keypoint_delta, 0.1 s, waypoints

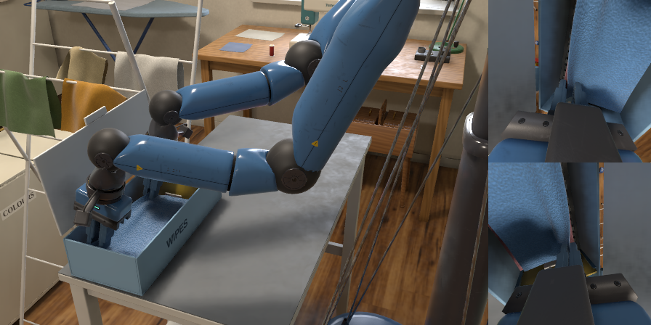R -222 613 989, -26 96 11, -89 -28 36, 5. L -296 613 802, -26 96 10, 89 28 -36, 16. Base. Camera 679, -1 48 88, 100 1 0

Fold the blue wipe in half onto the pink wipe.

R500501499508503499490497506 L501500500493499503501501499 B500501500
